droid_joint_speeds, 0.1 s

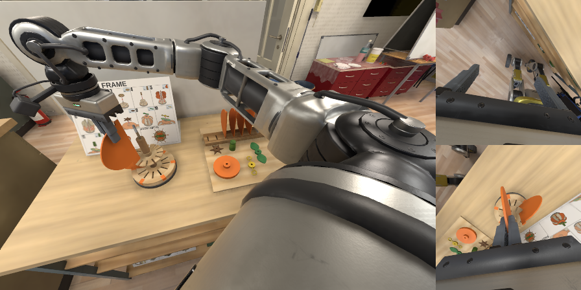R joints 93 23 -81 82 -88 101 -56, 492 -87 246, 0 1 -100, 90 43 0, 3. L joints 108 71 -77 134 -64 106 -112, 280 250 302, 0 0 -100, 0 -100 0, 110. Torso joints 448. Base. Head -48 45. Camera 94 -60 503, 47 -52 -71, -74 -67 0

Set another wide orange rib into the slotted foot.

[-0.08, 0.05, -0.03, 0.06, -0.05, -0.07, -0.01, 1.00, 0.00, 0.00, 0.00, 0.00, 0.00, 0.00, 0.00, 0.00, 0.000, 0.000, 0.000, 0.00, 0.00, 0.00]
